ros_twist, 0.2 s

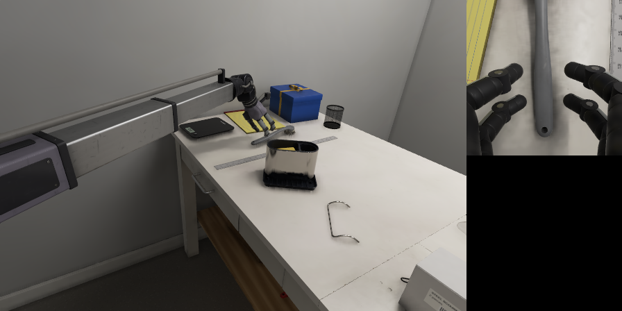R 561 -1018 922, 5 -53 -85, -100 -10 0, 40, tips 18 -28 147, 18 28 146, -18 28 146, -18 -28 146. Camera -348 -359 1394, 77 -43 -48, -48 -88 2

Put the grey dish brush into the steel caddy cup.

twist: {linear: {x: -0.001, y: 0.000, z: -0.099}, angular: {x: 0.00, y: 0.00, z: 0.00}}
gripper: {position: 0.040}
thumb: {thumb_x: 0.000, thumb_y: 0.000, thumb_z: 0.000}
index: {index_x: 0.000, index_y: 0.000, index_z: 0.000}
middle: {middle_x: 0.000, middle_y: 0.000, middle_z: 0.000}
ring: {ring_x: 0.000, ring_y: 0.000, ring_z: 0.000}
